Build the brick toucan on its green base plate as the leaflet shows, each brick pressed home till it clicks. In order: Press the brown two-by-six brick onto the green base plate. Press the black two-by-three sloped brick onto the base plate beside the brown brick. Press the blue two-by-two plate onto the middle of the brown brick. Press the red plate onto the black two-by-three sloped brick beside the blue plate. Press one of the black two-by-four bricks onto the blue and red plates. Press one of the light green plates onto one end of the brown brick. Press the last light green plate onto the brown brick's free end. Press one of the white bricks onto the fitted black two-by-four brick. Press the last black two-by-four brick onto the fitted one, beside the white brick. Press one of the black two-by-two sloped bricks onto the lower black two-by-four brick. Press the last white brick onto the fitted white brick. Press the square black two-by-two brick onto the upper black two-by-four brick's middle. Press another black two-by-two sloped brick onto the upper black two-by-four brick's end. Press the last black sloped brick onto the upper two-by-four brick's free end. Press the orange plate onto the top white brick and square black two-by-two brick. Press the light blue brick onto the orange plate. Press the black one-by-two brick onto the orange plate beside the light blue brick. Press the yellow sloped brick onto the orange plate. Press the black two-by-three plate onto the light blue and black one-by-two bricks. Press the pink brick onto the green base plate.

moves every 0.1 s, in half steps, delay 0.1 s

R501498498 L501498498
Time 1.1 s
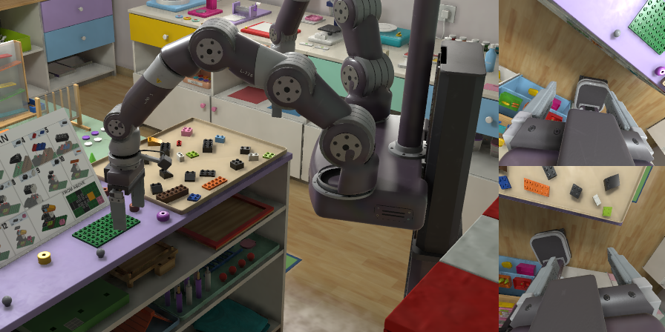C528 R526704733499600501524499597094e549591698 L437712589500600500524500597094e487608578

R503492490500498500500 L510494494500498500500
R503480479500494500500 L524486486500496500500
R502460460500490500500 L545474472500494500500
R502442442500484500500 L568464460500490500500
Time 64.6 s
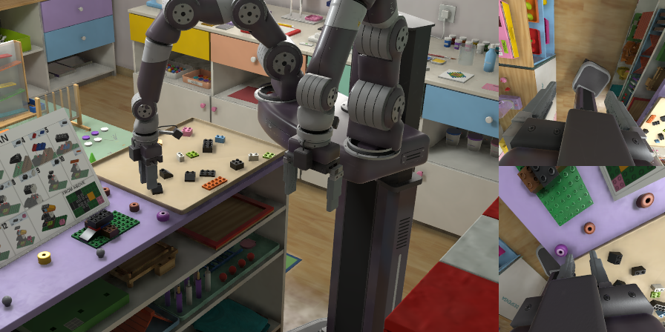C528 R436738677499600500448500585030e461617680 L535683560500600500424500564094e563574597

R578502582501528498500
R577502581501528498500
R579502580500528500500e525494566
R579502580500526500500e540498568 Le503502504
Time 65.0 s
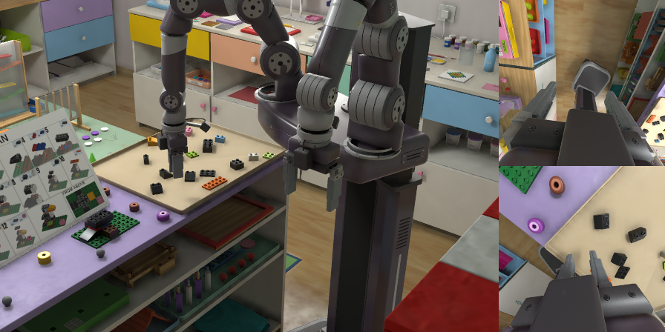C528 R453739694500600500467500594030e464613692 L535683560500600500424500565094e563574597

R579502580501526498500e560502569 Le502498501
R577502579498528499500e573504567 Le498496499
R576502578500528500500e579504564 Le498496499
R575500580501528498500e584504560 Le496498498
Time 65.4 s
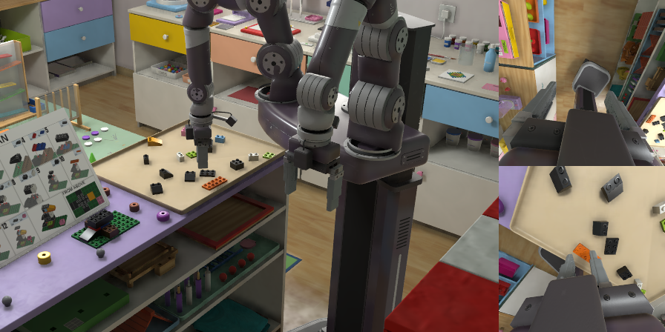C528 R471740712499600500487500599030e475613708 L535683560500600500424500564094e563574597

R574500582501528498500
R574500582501528498500
R574500582501528498500
R573500583501528498500
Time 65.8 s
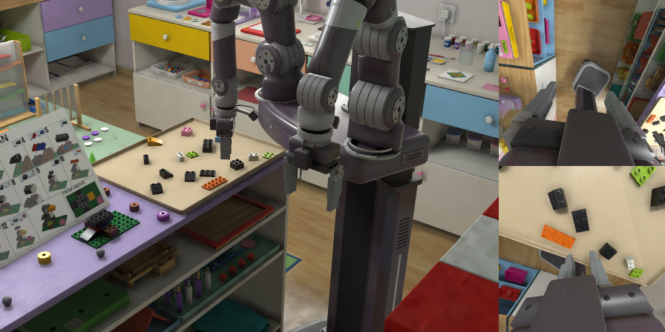C528 R488741729499600499508501600030e490614724 L535683560500600500424500565094e562574597

R573500583503528499500
R575500584503526499500
R576500585501526498500
R575502584501528498500
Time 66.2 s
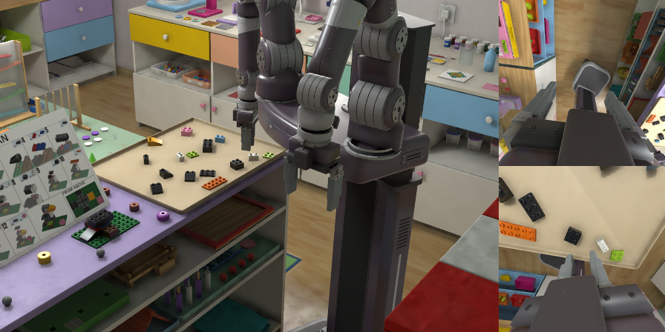C528 R504741747499600499528501596030e505615739 L535683560500600500424500565094e562574597

R569512579502526496500
R557524566502522496500
R536532543501514498500
R516532520
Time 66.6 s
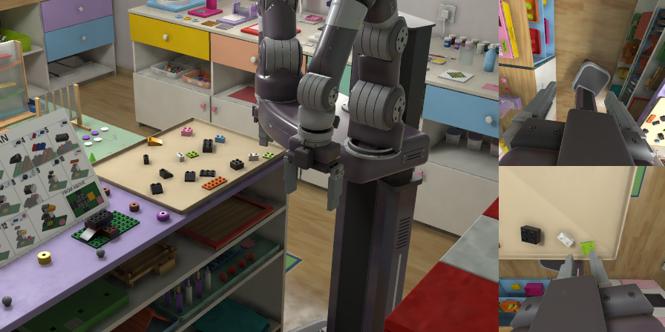C528 R518746761499600499545501589030e518618753 L536683561500600500424500564094e562574597

R504520509
R501504503503500499500
R500498500
hold
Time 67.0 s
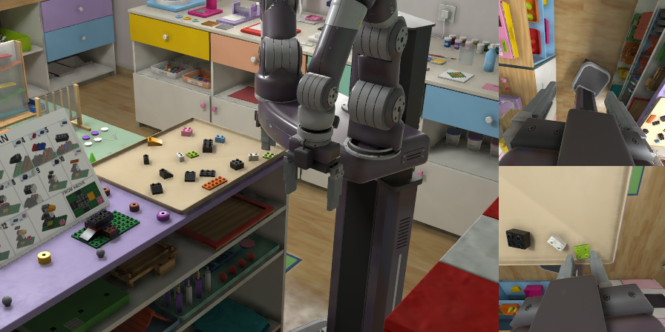C528 R519749763500600500546500589030e520623755 L535683561500600500424500564094e562573597

R500500500
R503512499
R505524498500502500500
R504528497
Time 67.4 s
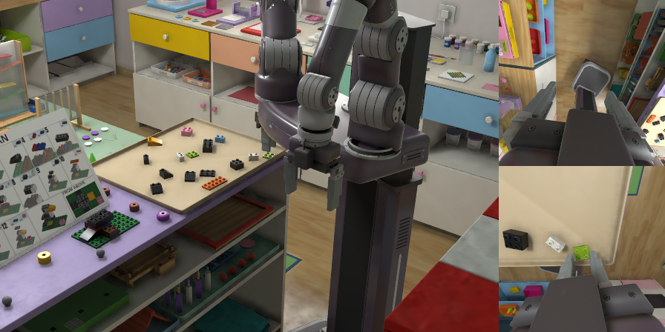C528 R520751763500600500546500589030e520624754 L535683561500600500424500565094e562573597

R502526496
R501514498
hold
hold
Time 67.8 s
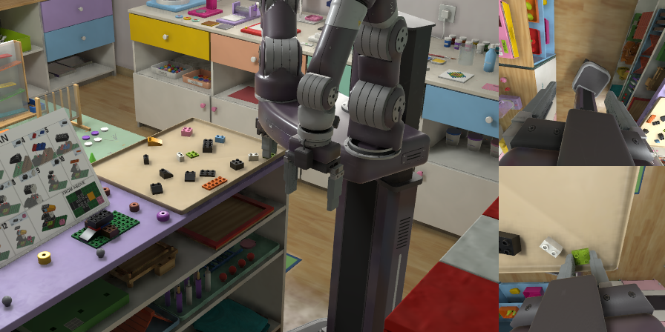C528 R520756763500600500547500588030e520630754 L535683561500600500424500564094e562573597

hold
R500498500500500500483
hold
hold
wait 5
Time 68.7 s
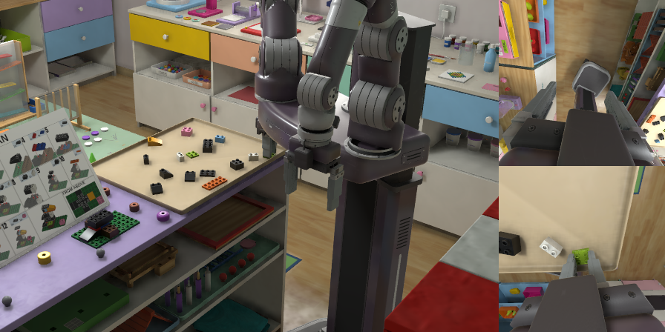C528 R520756763500600500547500588024e520630755 L536683561500600500424500565094e562573597

R497500496
hold
hold
hold
R501476498
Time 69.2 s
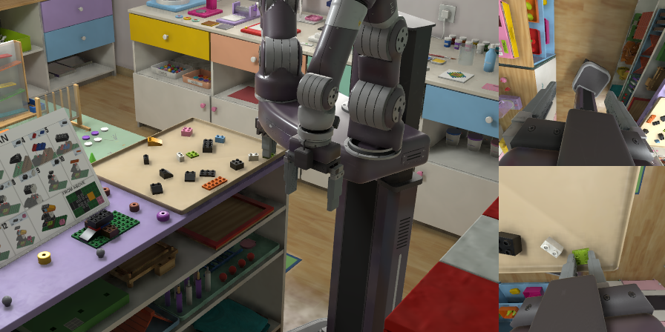C528 R520756763500600500547500588024e520630754 L536683561500600500424500565094e562573597

R497452496
R482440479
R463442459
R444460440500502500500
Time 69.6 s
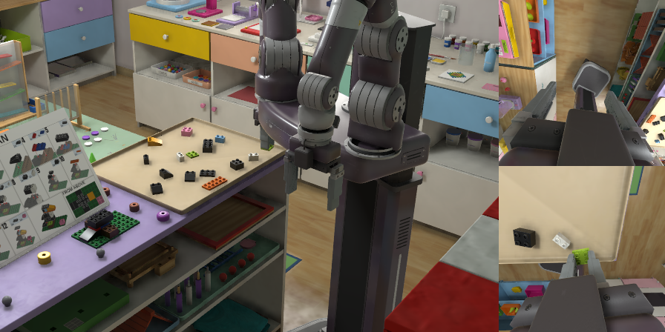C528 R517746760500600500547500588024e519621752 L536683561500600500424500564094e562574597

R431482423500504500500
R426492418
R427494417499502502500
R430496416499502502500e435494448 Le501500498
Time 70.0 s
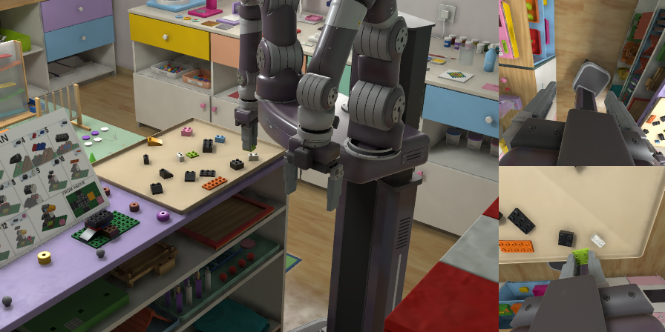C528 R501741744500600501549499587024e507616735 L535683560500600500424500564094e562573597

R433498415500502500500e433496447
R434496413500504500500e429494450
R438496413
R437496415498502499500
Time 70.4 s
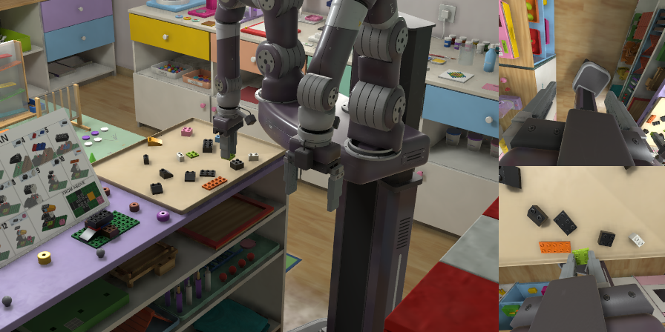C528 R486740726500600501551499586024e493614722 L536683560500600500424500565094e563574597

R432492417498502499500
R432488417500502500500
R432488417499502502500
R427490417499504502500e484496421
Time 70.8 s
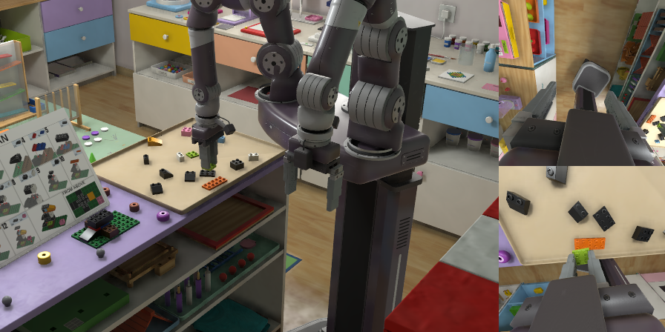C528 R472740707501600501552498585024e477613707 L535683560500600500424500565094e563574597

R425490416e495502426
R425490420500502500500e505504432 Le503502504
R427490417499504502500
R430494416
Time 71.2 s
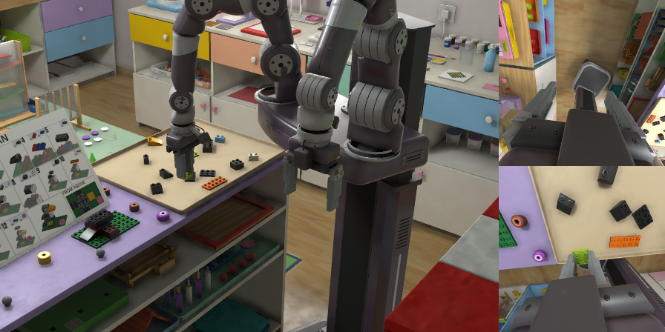C528 R455738689501600501554499584024e473613691 L535683560500600500424500565094e563574597

R429494418497502501500
R427494417499502502500
R430494416499504502500
R430492416
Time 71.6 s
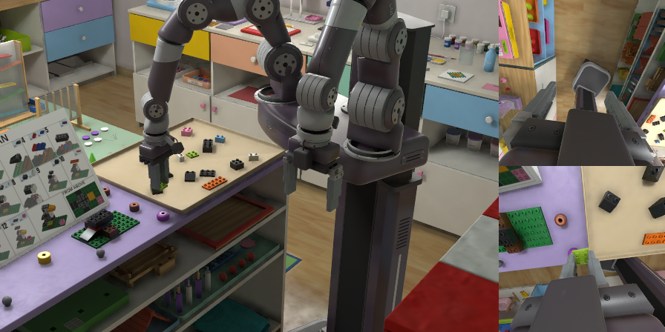C528 R440737671501600501556499583024e469616679 L535683560500600500424500565094e563574597

R429492418497502501500
R429494418497504501500
R429496418
R433504422498502504500
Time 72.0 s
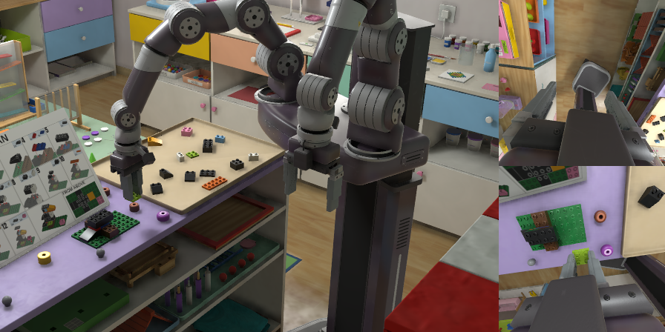C528 R424735653501600500558499582024e464622669 L535683560500600500424500565094e563574597

R442516431498502504500
R462532452
R480544473
R492542489
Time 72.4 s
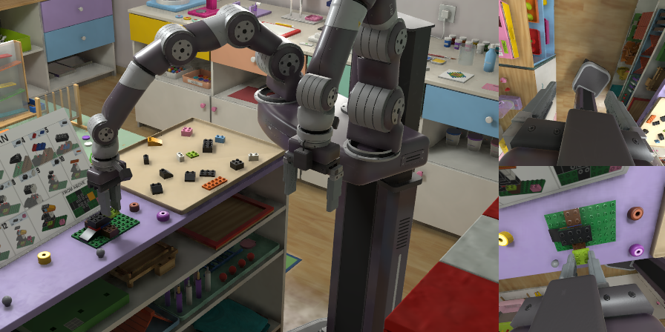C528 R413741640500600500558500581024e459634662 L535683560500600500424500565094e563574597

R499534497
R500518500
hold
hold
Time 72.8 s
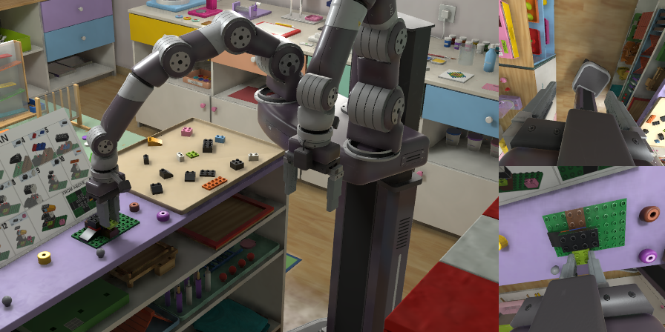C528 R413747639500600500558501581024e457641661 L535683560500600500424500564094e563574597

hold
hold
hold
R504498502
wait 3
R500502504 Le492490489
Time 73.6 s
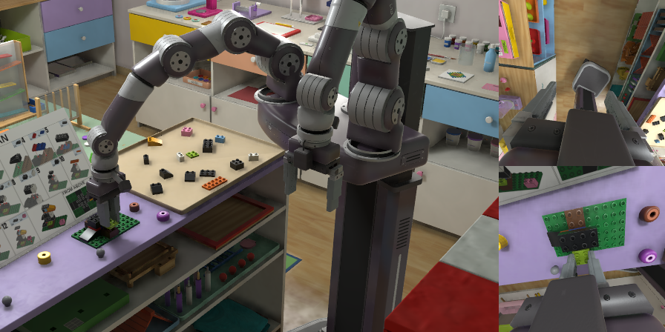C528 R413747639500600500558501581024e457641661 L535683560500600500424500564094e563574597

R498506508
R497508505
R498508504
R500504504
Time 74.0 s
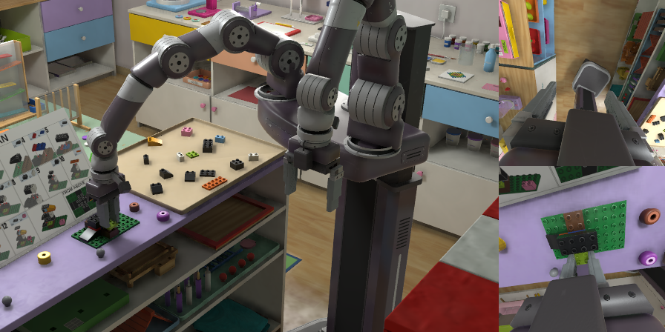C528 R412748640500600500558501581024e457642661 L535683560500600500424500564094e562573596

R503504504
R502502501
R499500497
R501504498
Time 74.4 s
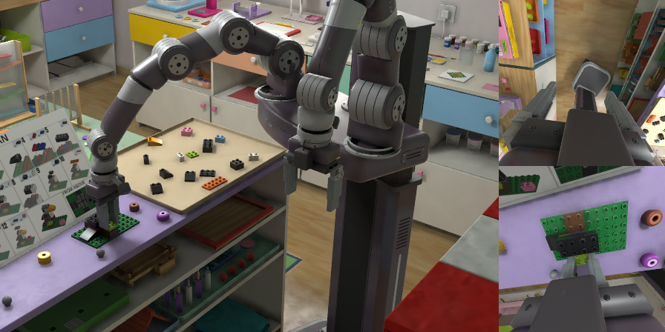C528 R412749640500600500558501581024e456643661 L535683560500600500424500564094e562573596

R504508502
R504512502
R504516502
R504514502
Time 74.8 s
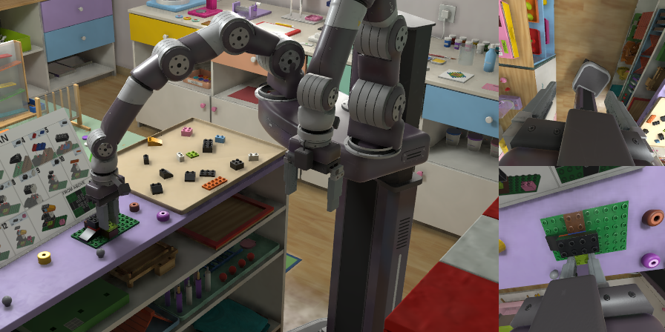C528 R412750640499600499558501581024e456643661 L536683560500600500424500564094e562573596

hold
hold
R504504502
R504498502499502497510
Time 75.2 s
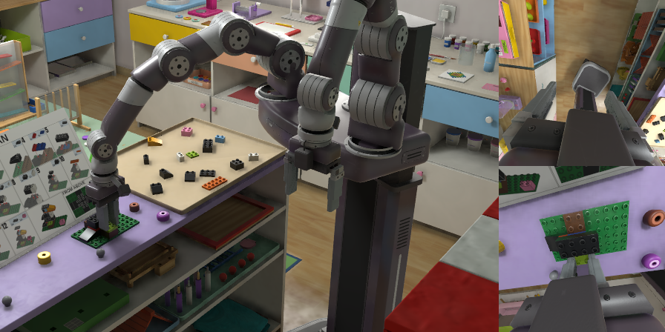C528 R412750640499600500558501581024e456644661 L536683560500600500424500565094e562573596

R504496502499502497508
R504496502500500500500
hold
R502492501
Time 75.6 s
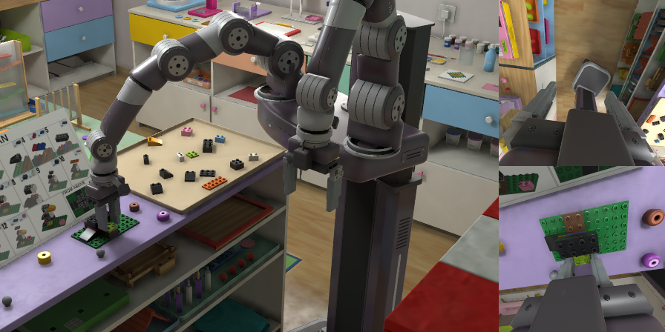C528 R412750640500600499559501581032e456643661 L535683560500600500424500565094e562573596

R502474501
R503454504
R506436517500502500500
R515428535
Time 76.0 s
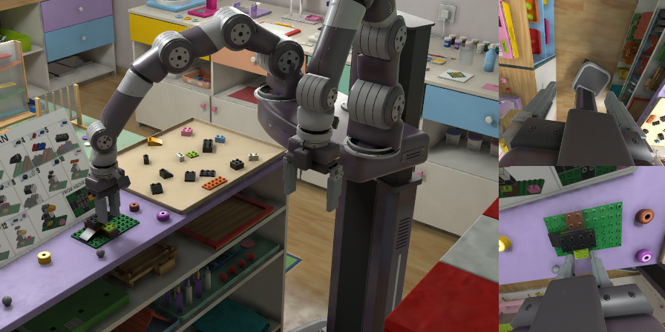C528 R412743641500600499559501581032e457638661 L535683560500600500424500564094e562573596

R524450564501504498500
R533482589501506498506
R536498600501508498500
R538504601501508498500
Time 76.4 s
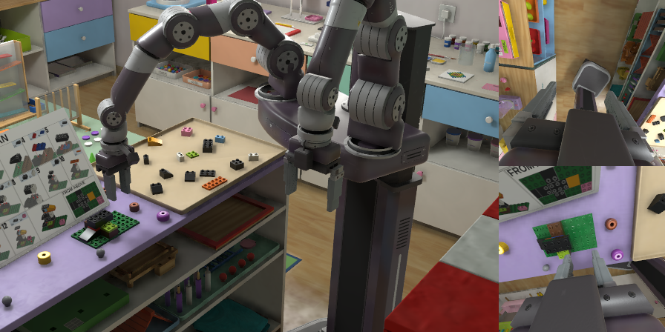C528 R418735656500600499562501578038e460625669 L535683560500600500424500565094e562573596

R539506599503506499500
R538504601503506499492
R538504601500506500500
R538506601500508500500
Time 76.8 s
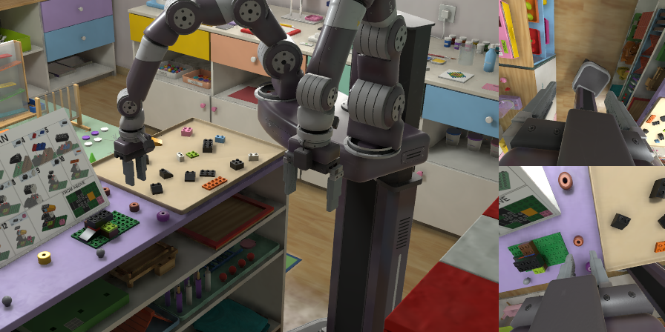C528 R426736678500600500566500575030e462620682 L535683560500600500424500565094e562573596

R538506601502508501500
R536504600503506499500
R537504598501506498500
R538506601500508500500
